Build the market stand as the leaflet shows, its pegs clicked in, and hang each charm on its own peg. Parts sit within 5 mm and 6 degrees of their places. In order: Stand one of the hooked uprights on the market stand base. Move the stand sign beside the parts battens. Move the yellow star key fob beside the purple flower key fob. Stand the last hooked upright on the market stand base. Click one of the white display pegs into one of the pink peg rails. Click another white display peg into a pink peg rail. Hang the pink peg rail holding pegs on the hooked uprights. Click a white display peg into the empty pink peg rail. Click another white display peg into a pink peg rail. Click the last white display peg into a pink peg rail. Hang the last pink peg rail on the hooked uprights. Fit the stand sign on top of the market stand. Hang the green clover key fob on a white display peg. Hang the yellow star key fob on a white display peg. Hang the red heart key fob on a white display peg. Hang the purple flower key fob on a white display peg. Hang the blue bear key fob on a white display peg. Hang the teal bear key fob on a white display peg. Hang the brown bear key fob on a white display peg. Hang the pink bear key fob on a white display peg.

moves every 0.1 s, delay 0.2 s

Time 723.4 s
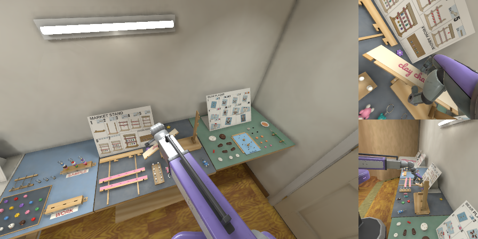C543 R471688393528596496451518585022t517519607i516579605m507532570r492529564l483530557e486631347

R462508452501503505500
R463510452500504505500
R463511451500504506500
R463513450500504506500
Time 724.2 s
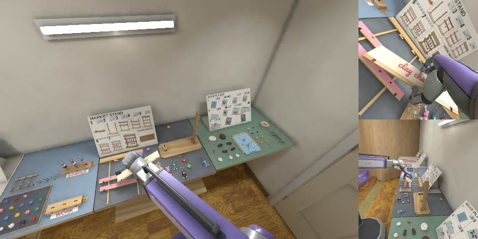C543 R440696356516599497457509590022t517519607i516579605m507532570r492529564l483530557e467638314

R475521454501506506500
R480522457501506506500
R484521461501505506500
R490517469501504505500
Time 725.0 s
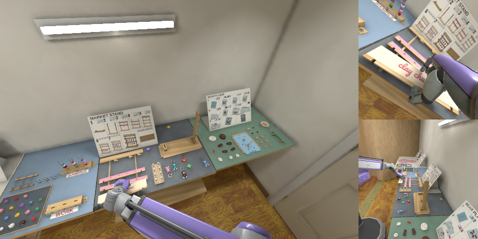C543 R423710325501600500470500595022t517519607i516579605m507532570r492529564l483530557e457652286

hold
hold
R501503499500499500500
R501506498
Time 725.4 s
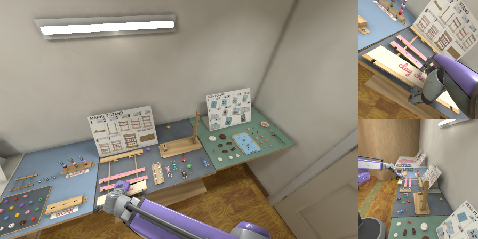C543 R423711325500600500470500596021t517520607i517580606m507532570r492529564l483530557e457653286

R501510497500498500500
R501513497500498500500
R501514497500498500500
R501512498
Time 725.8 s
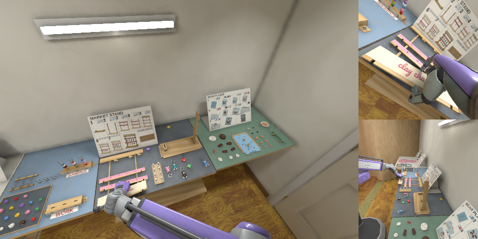C543 R423713325500600500469500595021t517520607i517580606m507532570r492529564l483530557e457654286

R500508498
R501505498
R501503498
R501501499
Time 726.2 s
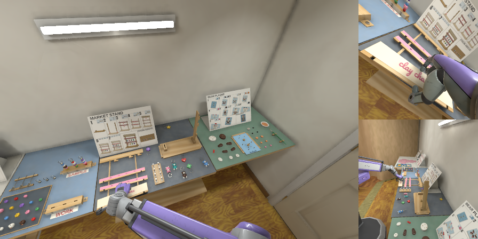C543 R423717324500600500467500595021t517520607i517580606m507532570r492529564l483530557e457658286

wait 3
Rt500506498i501491498r500500499
Rt500501500i500499500r500501500l500501500
Rt500499500i500501501r499500500l499500500
Ri500502502r499500500l500499500
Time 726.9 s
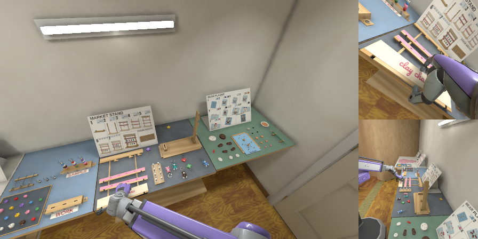C543 R423718324500600500467500595021t517520607i517580606m507532570r493529564l483531557e458658286

Rt500499501i500502503r500499500l501500500
Ri499503503l501500500
Rt499494503i499507509m500500501l501500501
Rt499492505i499510510m500501508r499501505l500501505
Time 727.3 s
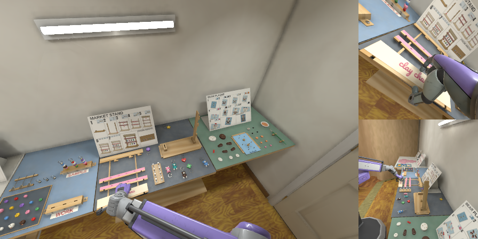C543 R423717324500600500467500595023t516518607i517580608m507532570r492529564l482530557e457658286

Rt499493504i499511509m500501511r499501506l500500505
Rt499496503m499502511l500501509
R501508499499500499500i499512503m499503508r500500506l500501505
Ri499513502m499503505r500500505
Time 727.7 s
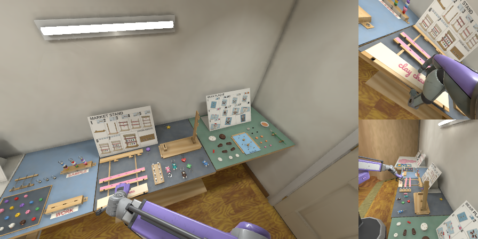C542 R423716324499600501467498594031t515511612i516579618m507533581r492530570l482530562e457657286

R501506500i498514500m500502503r500500504l501501502
R501502500i498516499m500501502r500502504l500501505
R502495503498501499500i498517498l500501505
R505484508498502500500i500504498
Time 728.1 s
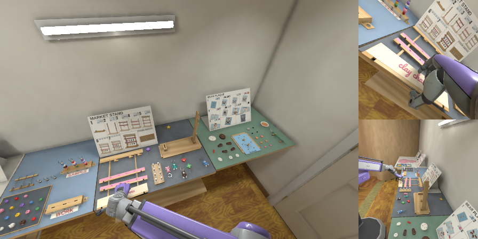C542 R423715324499600502467498594034t515510613i515583619m506536586r492530575l482532566e457657285

R510478518499504500500i501493498
R516480530499507500500i501490497
R521484542499509501500i500493497
R524488549499511501500i500497498
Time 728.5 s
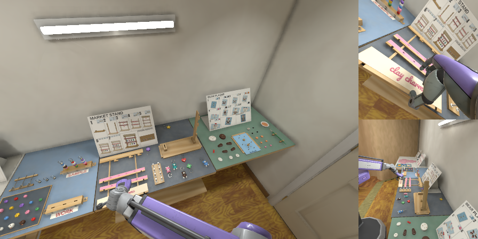C543 R426710329500600500470500596038t515510613i515590617m506536586r492531578l482532570e459653288

R526490552499511502500i500499499
R527492553500512502500
R527493554500511502500
R527494555500511502500
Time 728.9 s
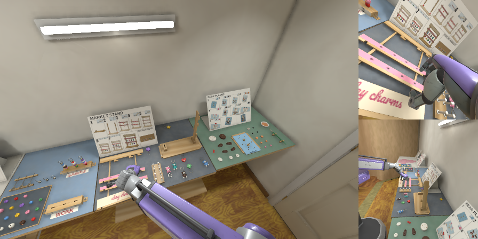C543 R435705348497600497484502599036t515510613i515585614m506536586r492532578l482532570e463648302

R527496555501511502500
R527497555501510503500
R526498554501510503500
R526498555501509503500
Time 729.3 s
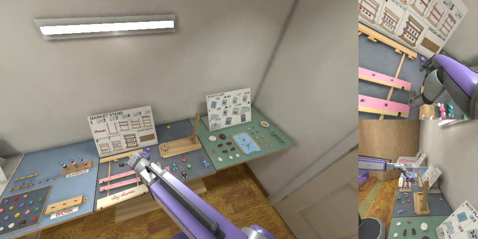C543 R445703370494600497499503600036t515510613i515585614m506536586r492532578l482532570e469646320

R526499555502509503500
R526500555502508503500
R526502555502508503500
R525503556501507503500
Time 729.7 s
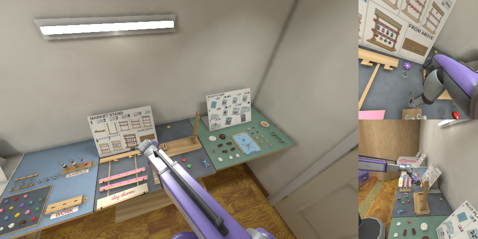C543 R455702391489599499510502599036t515510613i515585614m506536586r492532578l482532570e475646338

R524504556502507503500
R523504556502506502500
R523505556502506502500
R522505556502505502500
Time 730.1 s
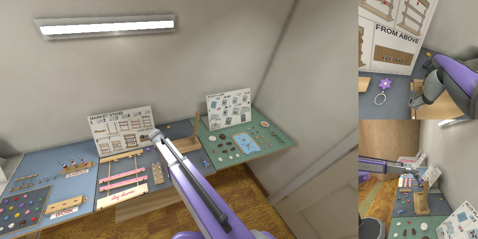C543 R465703413485599501520502598036t515510613i515585614m506536586r492532578l482532570e482647357

R521506557502504502500
R520507557502503502500
R519508557502502502500
R517508555502501502500
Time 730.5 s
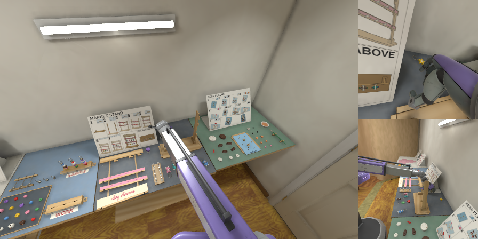C543 R474706439482598503526502597036t515510613i515585614m506536586r492532578l482532570e489650382

R515508550502501502500
R512507543
R508506530
R504504519
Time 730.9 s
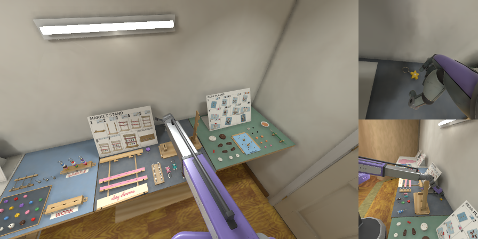C543 R480708456480598504527501596036t515510613i515585614m506536586r492532578l482532570e493652397

R502502509
hold
hold
hold
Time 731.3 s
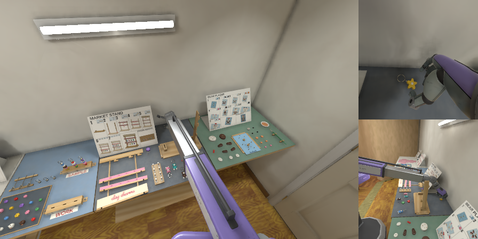C543 R481710464480598505527501596036t515510613i515585614m506536586r492532578l482532570e495654406

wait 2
R500504499501499500500t501503495i501497495
R499508499t501505494i501495493
R499516500500498500500t501506495i501496493
R498521500500498501500t501505497i501496495
R499522500t500501499i500499499
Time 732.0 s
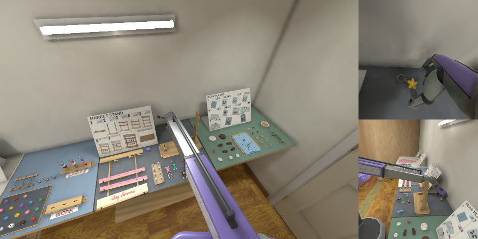C543 R481711464480598506527500596031t515513609i516582610m506536586r492532578l482532570e495655406

R499519499t500505499i501494498m500499498r500499498l501500499
R500515499t500502499i500498499m500500501r499500500l500500501
R500510499t501505499i501496499m500500499r500500499l501500500
R501505500t501500499i500501500m500500501r500500501l500500501
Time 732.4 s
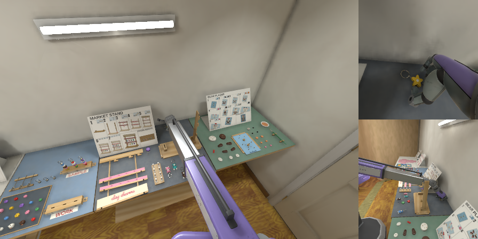C543 R480719464479598505525500597024t516518607i516578606m506536586r492531578l482532570e495662407

Rm500500501
Rt500499500
hold
Rr500500499
